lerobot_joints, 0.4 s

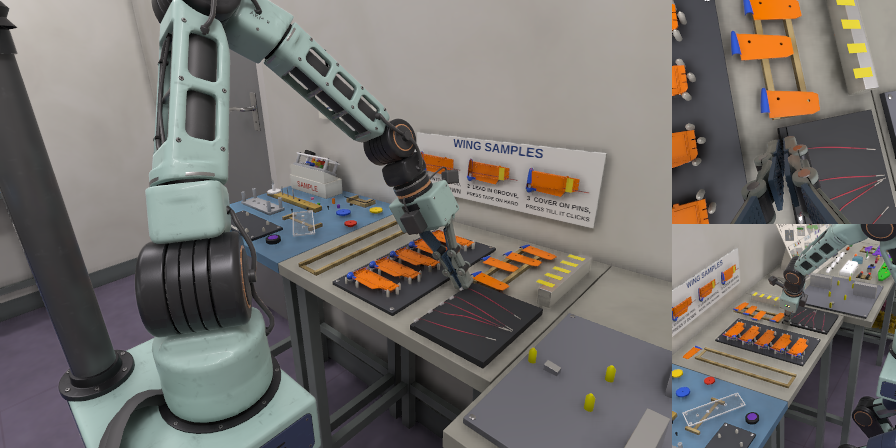R joints -57 29 -58 124 5 25 -4, 484 -48 22, 26 -36 -90, 5 -92 38, 3. Torso joints 206. Base. Camera -116 -423 423, 59 71 -38, 75 -66 -7
{"j1.pos": -57.1, "j2.pos": 28.8, "j3.pos": -58.3, "j4.pos": 124.3, "j5.pos": 4.6, "j6.pos": 25.3, "j7.pos": -4.2, "grip.pos": 2, "t1.pos": 206.2, "forward.pos": 0.0, "left.pos": 0.0, "turn_left.pos": 0.0}

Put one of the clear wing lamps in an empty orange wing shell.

{"j1.pos": -58.1, "j2.pos": 28.4, "j3.pos": -59.1, "j4.pos": 124.4, "j5.pos": 4.2, "j6.pos": 25.8, "j7.pos": -3.8, "grip.pos": 0, "t1.pos": 206.2, "forward.pos": -0.2, "left.pos": 0.2, "turn_left.pos": 0.0}
